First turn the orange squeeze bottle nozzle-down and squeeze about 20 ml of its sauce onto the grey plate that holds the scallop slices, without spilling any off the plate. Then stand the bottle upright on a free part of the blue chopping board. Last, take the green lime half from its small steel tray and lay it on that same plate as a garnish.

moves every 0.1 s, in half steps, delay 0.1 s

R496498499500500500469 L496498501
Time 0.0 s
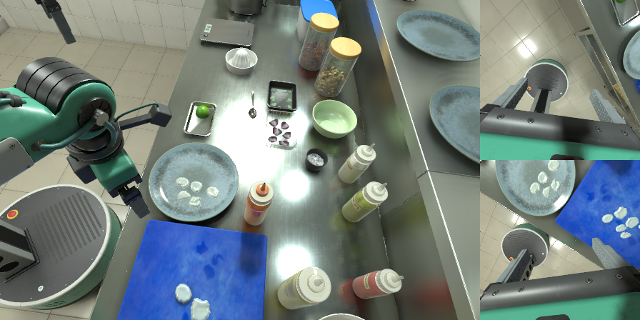C557 R455607306500600501563501422110e403539229 L400592398500600500562500422110e336551465

R500500500501500498500
R506502500502502493500
R515508502507504488500
R525514501512504482500
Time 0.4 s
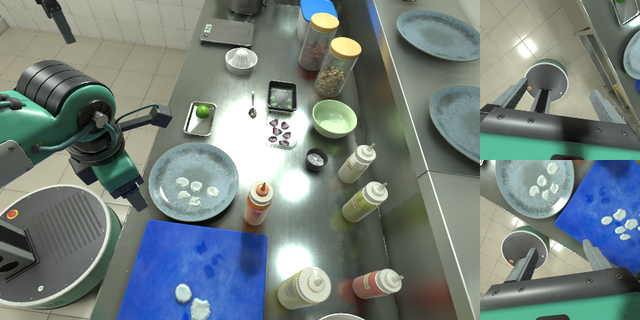C557 R456608306502600502562500422079e403540229 L400592398500600500562500422110e336551465

R536522502514506475500
R546524501517508470500
R551526502518508468500
R548524501518508468500
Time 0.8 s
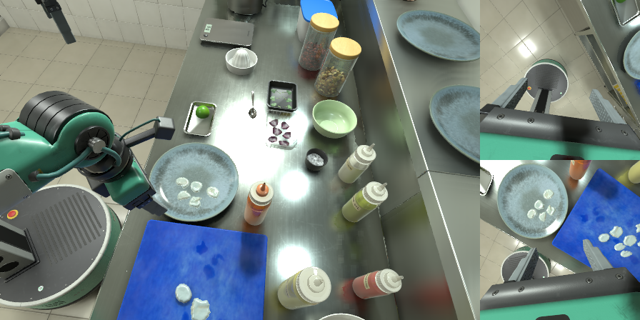C557 R466613306522597513558498418079e400544225 L400592398500600500562500422110e336551465

R546524501518508468500
R549524503520508467500
R551524502519508465500
R550522500517508466500
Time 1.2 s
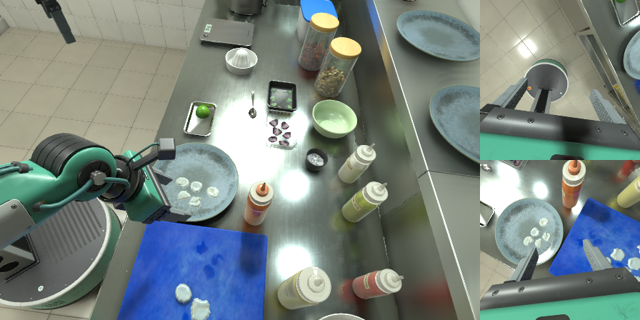C557 R476618307542588523553497415079e398545223 L400592398500600500562500422110e336552465

R548522501518508468500
R546522501518508468500
R546522500518510468500
R548520499520510467500
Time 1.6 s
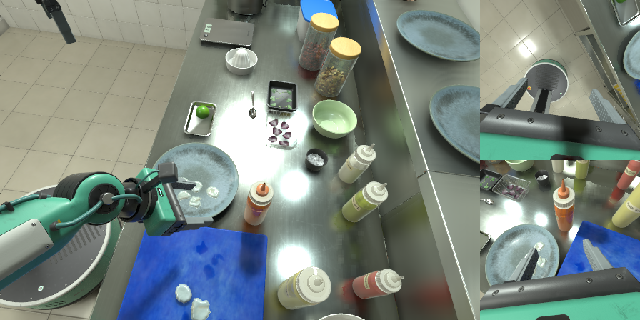C557 R487624307563572530547497412079e399550222 L400592398500600500562500422110e336552465

R544518500518508468500
R537514500515506473500
R527510501510506478500
R517506501506504486500
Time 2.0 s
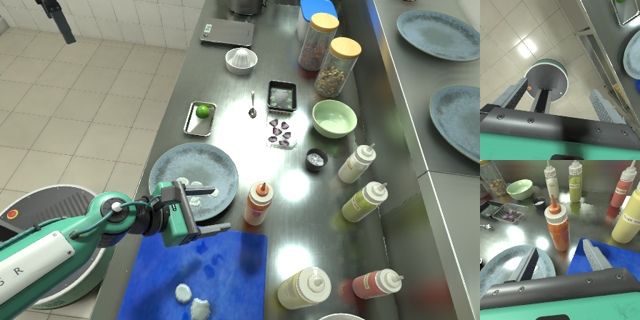C557 R497628307578552534541500409079e401561221 L400592398500600500562500422110e336552465

R508500500504502491500
hold
hold
R496498499500500500500
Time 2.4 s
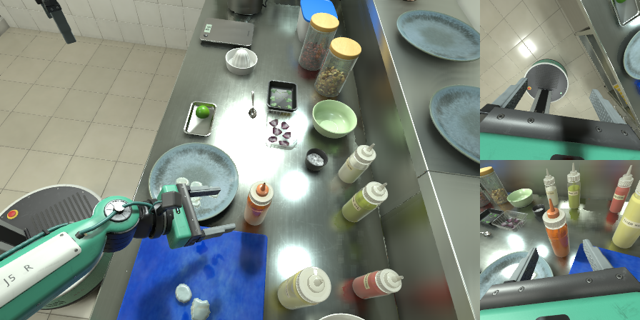C557 R500630307582545535539500408079e402565221 L400592398500600500562500422110e336551465

hold
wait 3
R494494500
hold
hold
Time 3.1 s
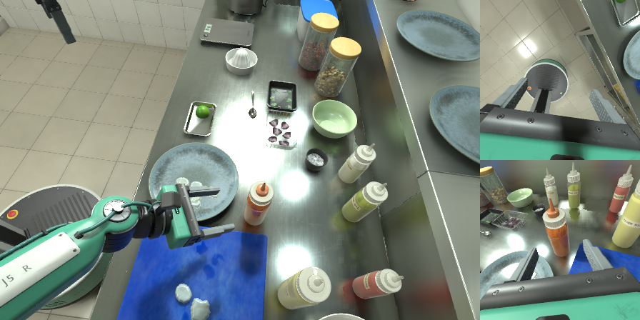C557 R499629307582545535539500408079e402564221 L400592398500600500562500422110e336551465

hold
R503504503500500500492
R513514509
R525530516
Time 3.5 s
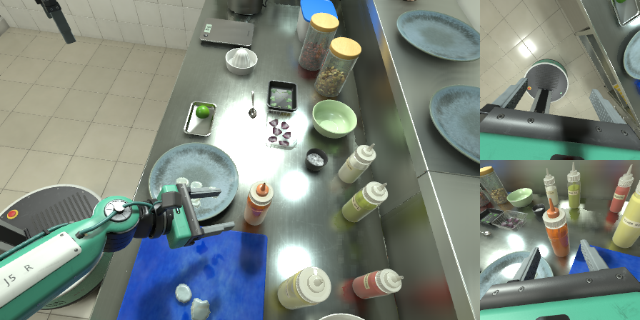C557 R500630308582545535539500408071e403565222 L400592398500600500562500422110e336551465

R535544521
R542550523
R542548523
R530536518
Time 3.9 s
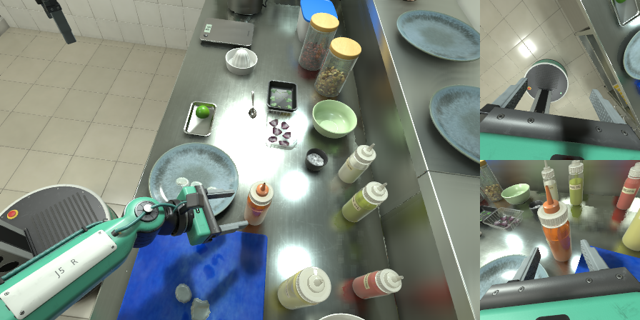C557 R509640312582545535539500408071e409575226 L400592398500600500562500422110e336552465

R516520512
R504506505
L496498499
hold
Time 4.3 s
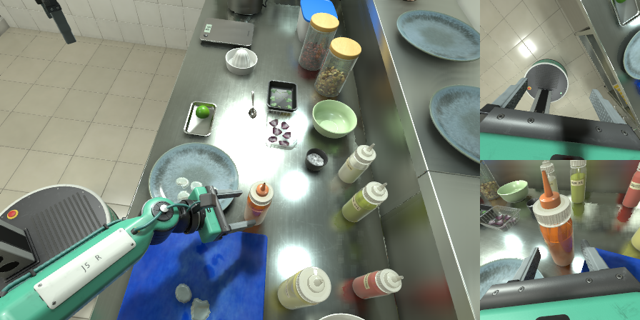C557 R513645315582545535539500408071e412582229 L400592398500600500562500422110e336551465

hold
R505500503
R515502508
R527506515
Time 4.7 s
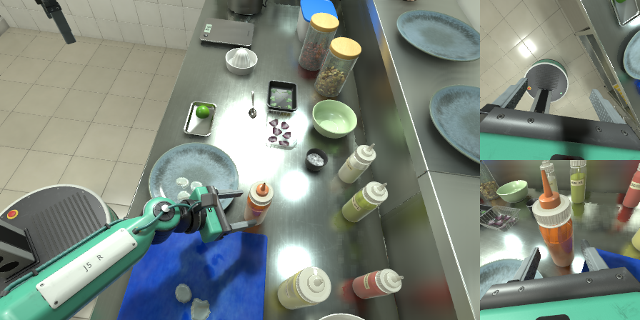C557 R514645315582545535539500408071e412582230 L400592398500600500562500422110e336551465

R536510519
R538512518501500502500
R533510515
R524506512
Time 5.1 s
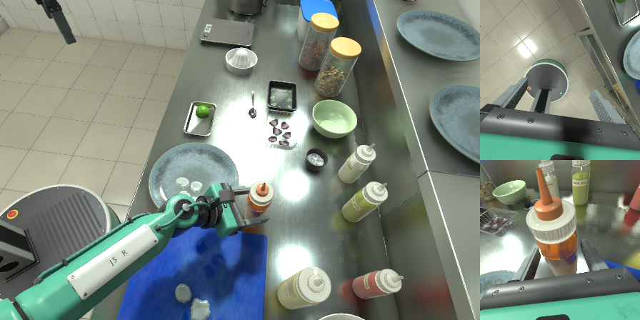C557 R522648319582546535539501408071e416589235 L400592398500600500562500422110e336552465

R512502507
R503500503
R498498501
hold
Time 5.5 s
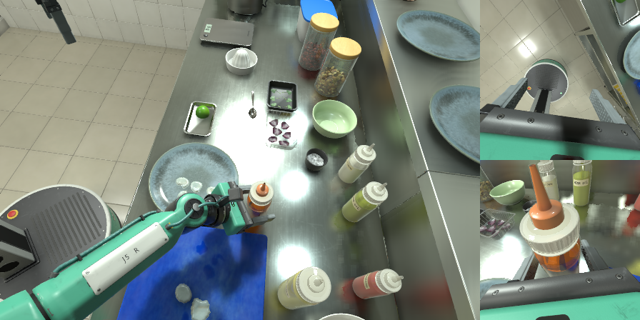C557 R525649320582546535539501408071e418592238 L400592398500600500562500422110e336551465

R498496501499500498496
hold
R496498499500500500496
hold
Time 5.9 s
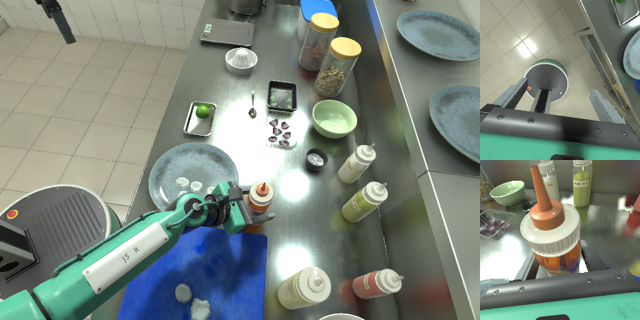C557 R525649320582545535539500408063e418592238 L400592398500600500562500422110e336551465

R496498501500500500496
hold
R496496501500500500496
hold
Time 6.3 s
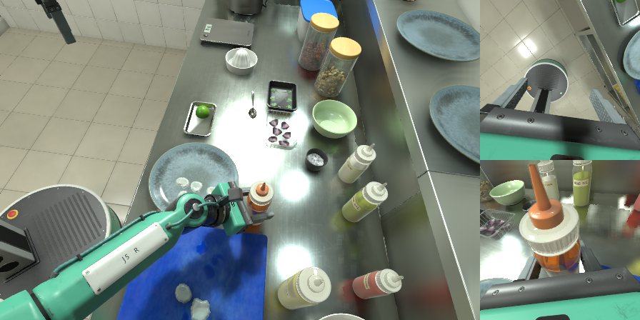C557 R525649320582546535539500408058e418592238 L400592398500600500562500422110e336551465

R496494501500500500496
R496486501
R498474499
R498456499
R496444499
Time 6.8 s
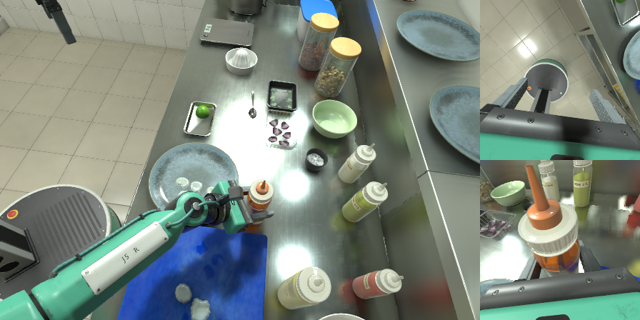C557 R525647320582546535539500408057e418591237 L400592398500600500562500422110e336551465

R496450499
R496464501
R498482501
R498490501
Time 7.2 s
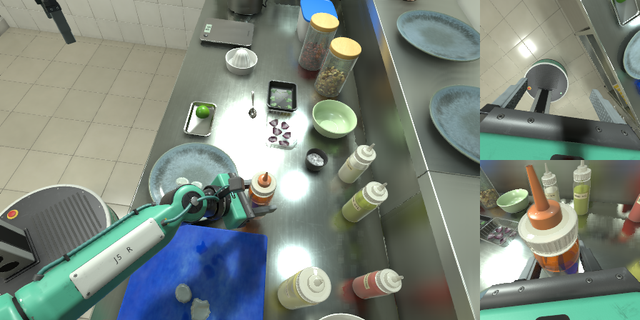C557 R525638320582546535539500408057e417587236 L400592398500600500562500422110e336551465

hold
hold
R494494500499500498500
R491492498
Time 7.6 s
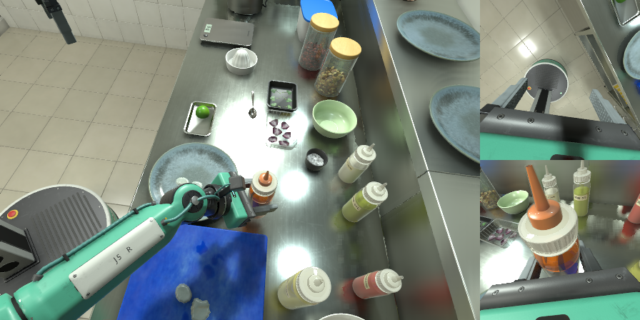C557 R525637320582546535539500408057e417587236 L400592398500600500562500422110e336551465

R489490497495494495500
R485488498490488493500
R480486502479482485500
R478482504471478477500
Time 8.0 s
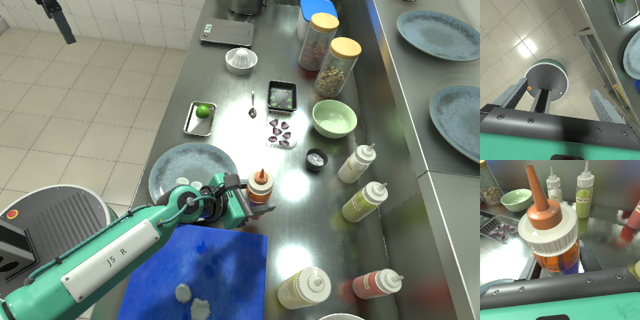C557 R523636320582544537544493411057e416586234 L400592398500600500562500422110e336551465

R476480509460470470500
R475480515451466466500
R473478522442462458500
R473476529438462451500
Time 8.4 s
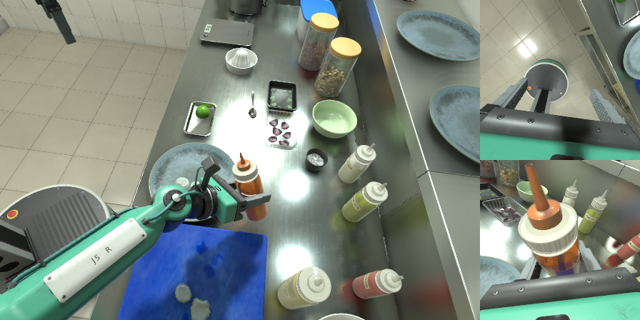C557 R519632322582537543556455431057e414583232 L400592398500600500562500422110e336551465

R472478535435460446500
R472478539429460441500
R471480546426462436500
R474480549427466431500
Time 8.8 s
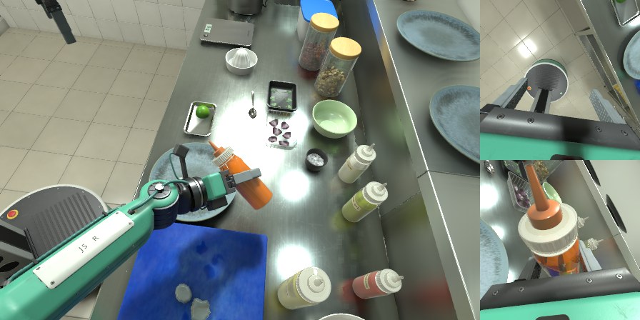C557 R513628330582526551540410482057e414583231 L400592398500600500562500422110e336551465

R474480549427468431500e516512518
R474482549426472430500
R476484548429476427500
R475490544432478428500
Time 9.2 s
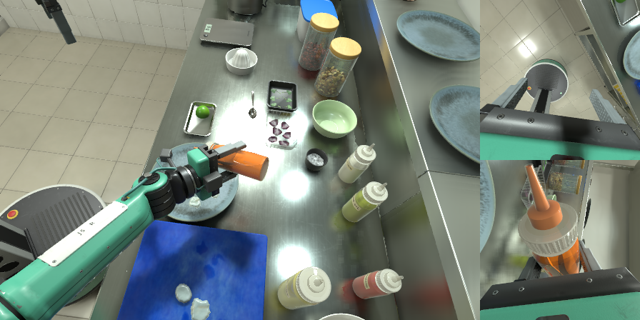C557 R509625339581515557494406533057e416585234 L400592398500600500562500422110e336552465

R478490540435482431500
R479492535440486434500
R482494530448490440500
R484496525455494444500
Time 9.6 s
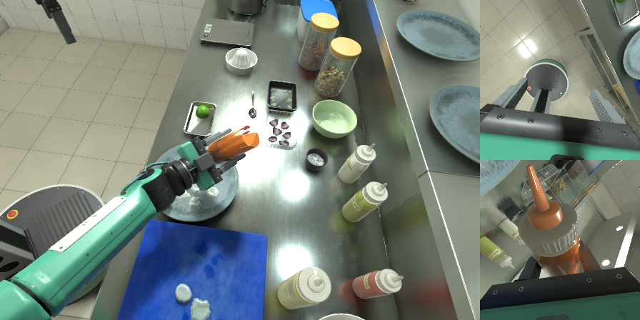C557 R504624349576501565443454568057e418589237 L400592398500600500562500422110e336552465

R487496518464496452500
R487498514471496463500
R490498509478498473500
R493496506487500483500
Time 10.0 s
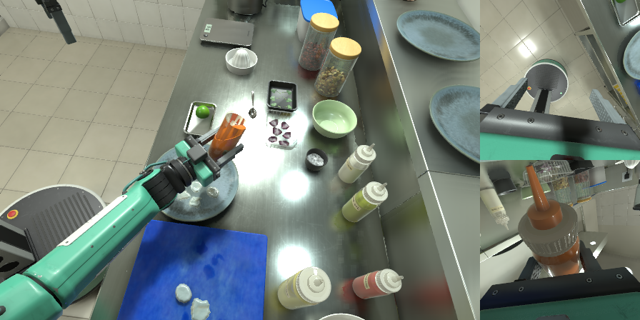C557 R502624353574494567432493573057e420591239 L400592398500600500562500422110e336552465

R494496502493500491500
hold
hold
hold
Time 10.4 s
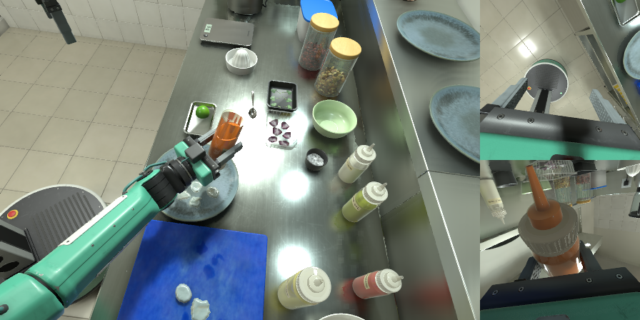C557 R502625353573493568432500573057e420592240 L400592398500600500562500422110e336552465

R496494501500500500490
hold
hold
hold
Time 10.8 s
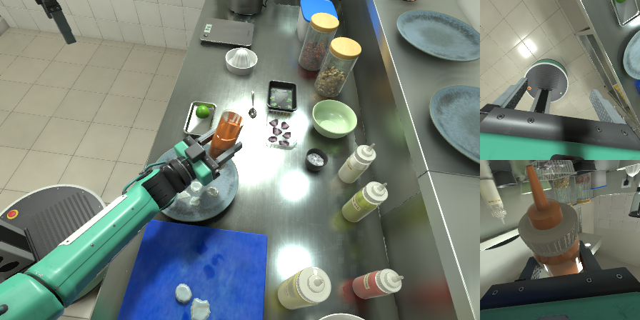C557 R502624353573493568432500573057e420592240 L400592398500600500562500422110e336552465

hold
hold
hold
hold
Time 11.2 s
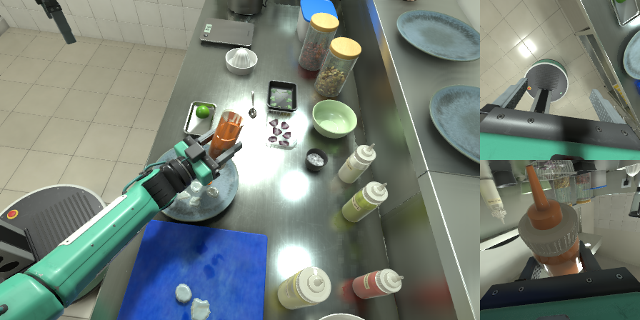C557 R502624353573493568432500573057e420592240 L400592398500600500562500422110e336552465

hold
hold
hold
R498496501500500500507
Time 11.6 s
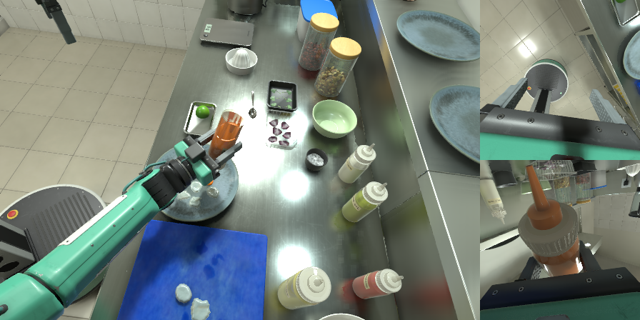C557 R502624353573493568432500573057e420592240 L400592398500600500562500422110e336552465

hold
R496496501
hold
hold
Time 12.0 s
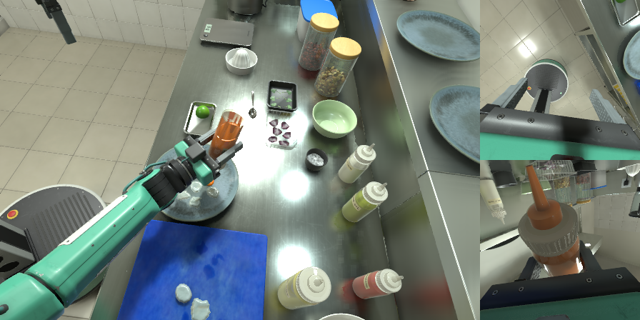C557 R502624353573493568432500573057e420592240 L400592398500600500562500422110e336552465

hold
hold
hold
hold
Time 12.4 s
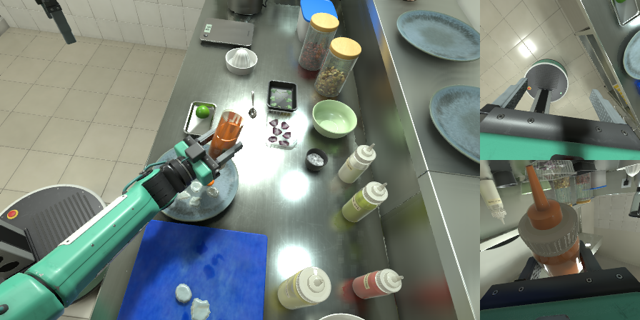C557 R502624353573493568432500573057e420592240 L400592398500600500562500422110e336552465

hold
R496496499500500500490
hold
hold
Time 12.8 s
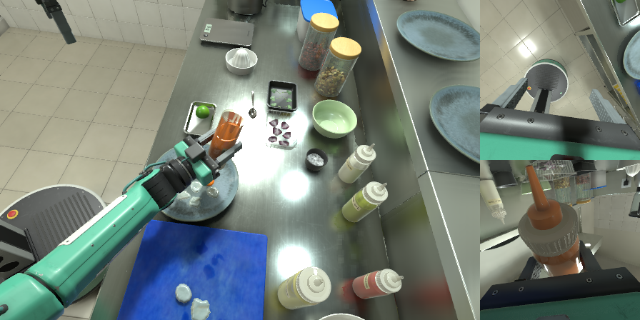C557 R502625353573493568432500573057e420592240 L400592398500600500562500422110e336552465

hold
hold
hold
hold
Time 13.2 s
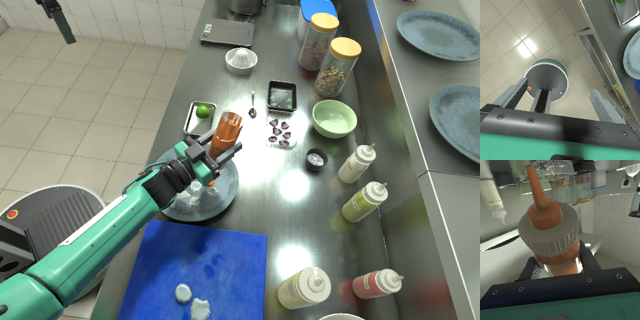C557 R502625353573493568432500573057e420592240 L400592398500600500562500422110e336552465

hold
hold
hold
hold
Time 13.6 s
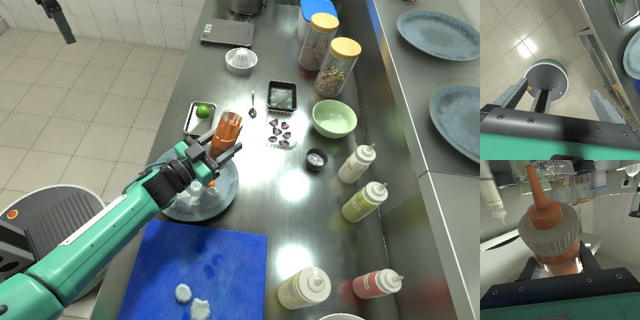C557 R502625353573493568432500573057e420592240 L400592398500600500562500422110e336552465

hold
hold
hold
hold
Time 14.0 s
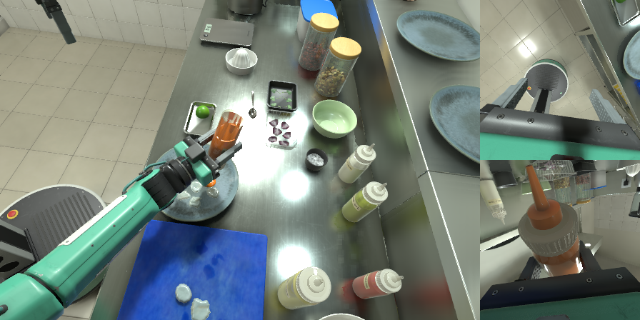C557 R502625353573493568432500573057e420592240 L400592398500600500562500422110e336552465

R498496501500500500507
hold
hold
hold
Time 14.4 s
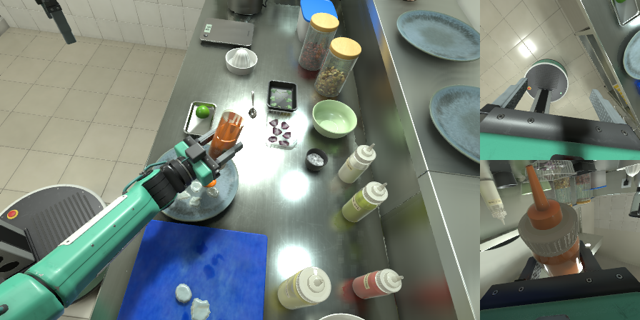C557 R502625353573493568432500573057e420592240 L400592398500600500562500422110e336552465

hold
hold
hold
hold
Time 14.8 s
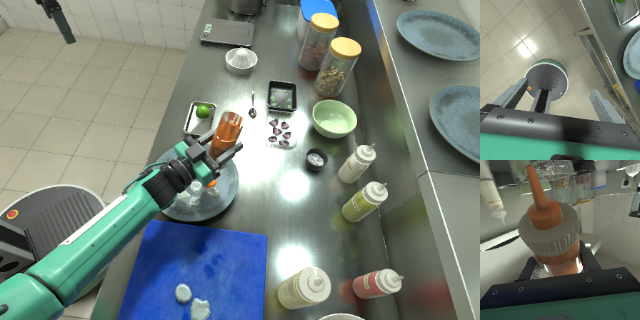C557 R502625353573493568432500573057e420592240 L400592398500600500562500422110e336552465

hold
R496496501499500498490
hold
hold
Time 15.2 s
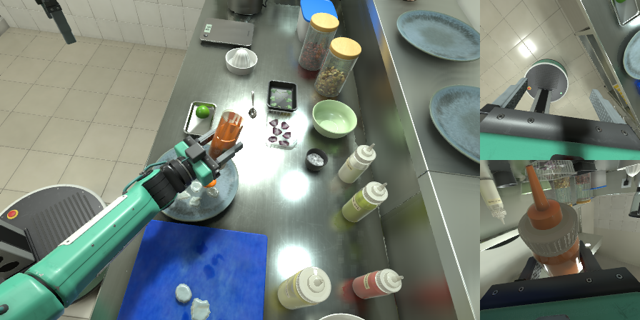C557 R502625353573493568432500573057e420592240 L400592398500600500562500422110e336552465

hold
hold
hold
hold
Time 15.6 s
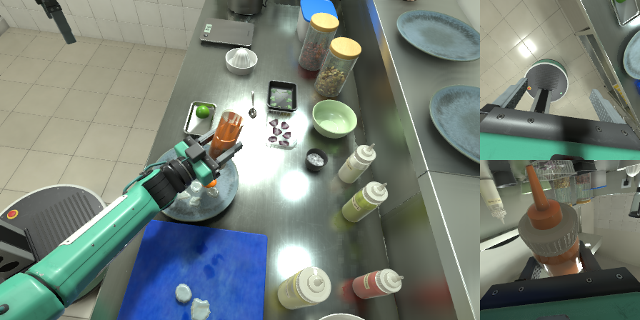C557 R502625353573493568432500573057e420592240 L400592398500600500562500422110e336552465

hold
hold
hold
hold
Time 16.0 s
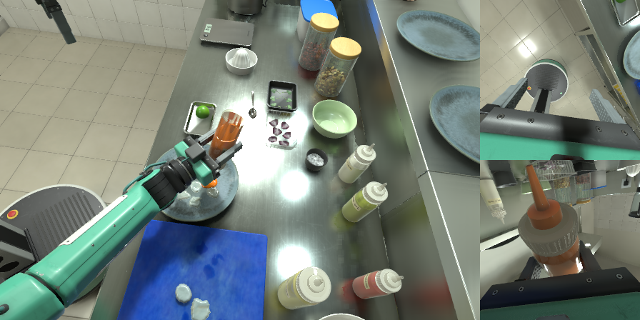C557 R502625353573493568432500573057e420592240 L400592398500600500562500422110e336552465

R496494499500500500507
hold
hold
hold
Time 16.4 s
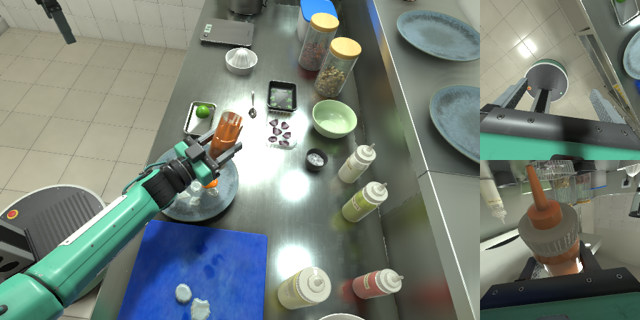C557 R502624353573493568432500573057e420592240 L400592398500600500562500422110e336552465

hold
hold
hold
hold
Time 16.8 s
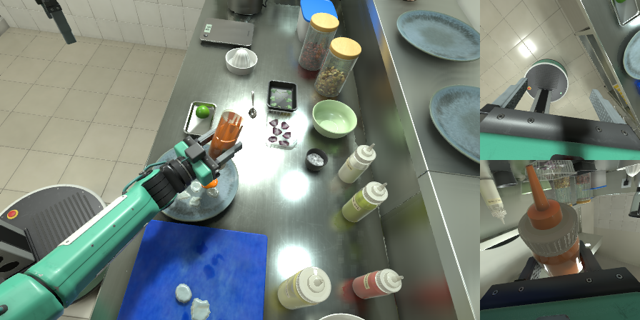C557 R502624353573493568432500573057e420592240 L400592398500600500562500422110e336552465

hold
R496496501500500500490
hold
hold
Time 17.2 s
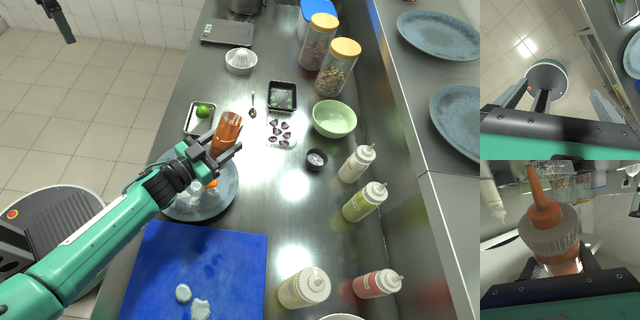C557 R502624353573493568432500573057e420592240 L400592398500600500562500422110e336552465

hold
hold
hold
hold
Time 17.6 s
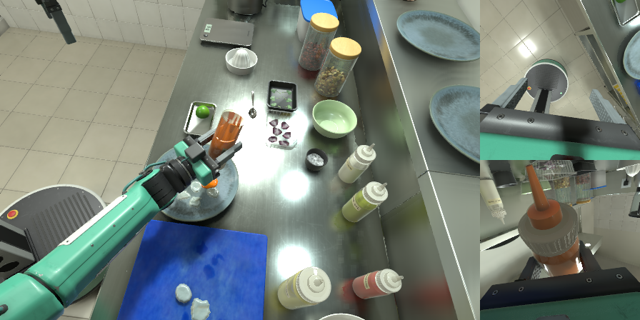C557 R502624353573493568432500573057e420592240 L400592398500600500562500422110e336552465

hold
hold
hold
hold
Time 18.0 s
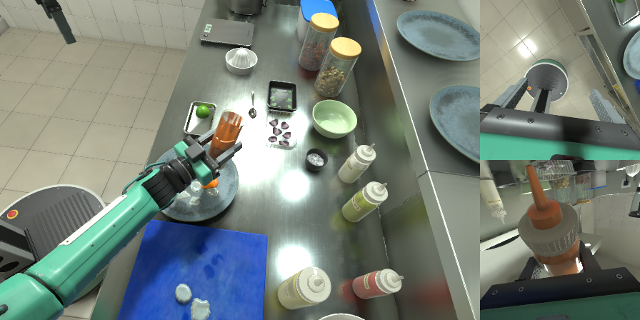C557 R502624353573493568432500573057e420592240 L400592398500600500562500422110e336552465

R498496501500500500507
Re506496507
hold
hold
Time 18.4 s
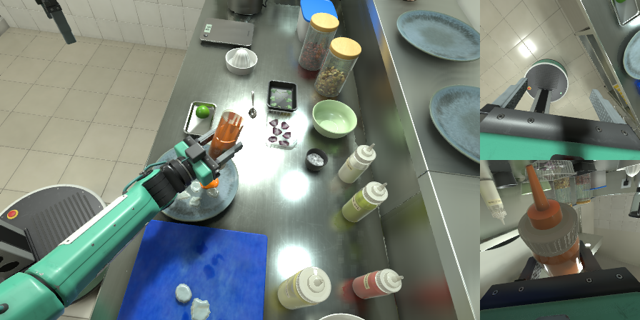C557 R502624353573493568432500573057e420591240 L400592398500600500562500422110e336552465

hold
hold
hold
hold
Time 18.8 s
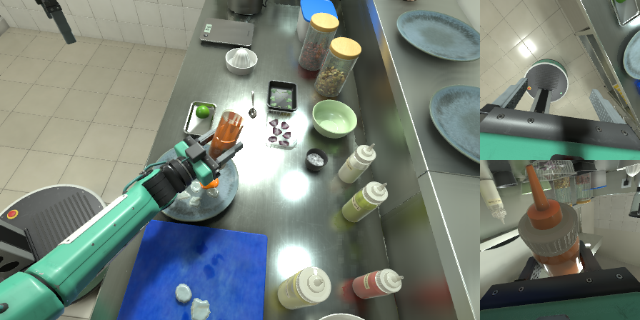C557 R502624353573493568432500573057e420591240 L400592398500600500562500422110e336552465

hold
hold
R496496501500500500490
hold
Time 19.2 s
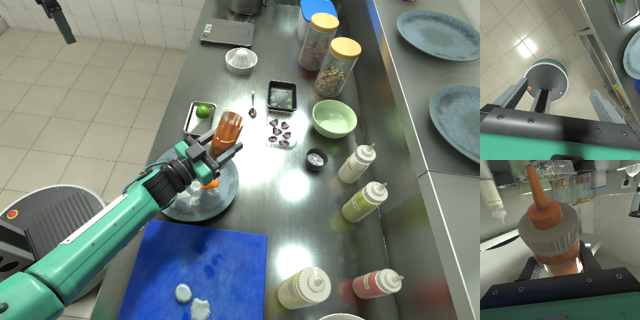C557 R502624353573493568432500573057e420591240 L400592398500600500562500422110e336552465

hold
hold
hold
hold
